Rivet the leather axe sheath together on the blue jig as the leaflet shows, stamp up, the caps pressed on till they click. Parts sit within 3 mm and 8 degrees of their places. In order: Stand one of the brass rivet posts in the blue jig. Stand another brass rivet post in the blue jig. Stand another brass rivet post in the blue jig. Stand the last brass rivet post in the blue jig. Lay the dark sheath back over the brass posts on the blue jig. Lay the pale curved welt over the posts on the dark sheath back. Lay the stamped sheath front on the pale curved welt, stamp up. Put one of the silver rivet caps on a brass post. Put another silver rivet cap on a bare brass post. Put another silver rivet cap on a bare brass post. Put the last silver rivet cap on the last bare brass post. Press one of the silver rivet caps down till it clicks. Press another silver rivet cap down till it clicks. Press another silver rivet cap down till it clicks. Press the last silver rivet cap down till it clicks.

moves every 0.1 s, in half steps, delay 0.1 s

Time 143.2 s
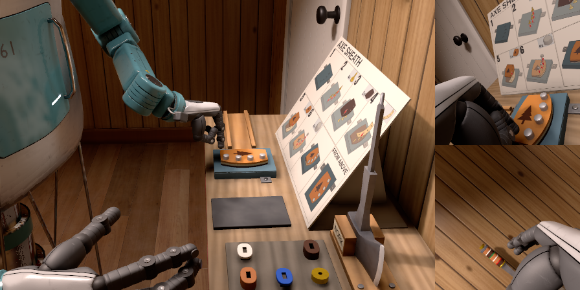C527 R484570343565492575575495434096t515488623i521606624m504606625e365564322 L503616486537593506435530430000t521456580i517453624m506456574e441565532

L511512488524510500500
L504518493508506500500
L500522497503502500500
L496524499
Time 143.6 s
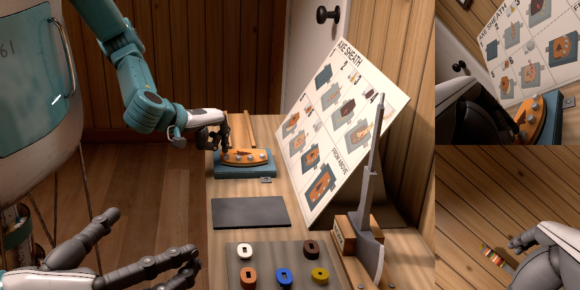C527 R484570343565492575575496434096t515488623i521606624m504606625e365563322 L505618485538590522429543444000t521456580i517453624m506456574e444568526

L494522497i500499500
L492528500i500499500
L492532500i500503499
L493534502i501504499
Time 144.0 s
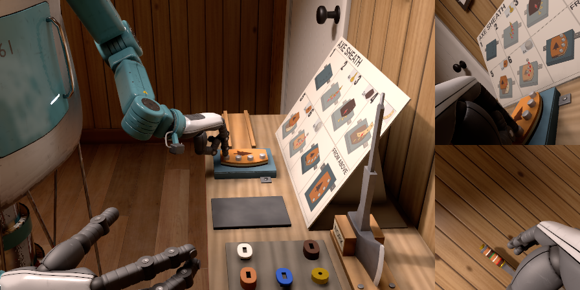C527 R484570343565491575575495434096t515488623i521606624m504606625e365563322 L505620484539589523430545444000t521456580i517448625m506456574e443569525

L496534504i501506498
L502526507i501508498
L506512508i502510497
L507496510i502510497
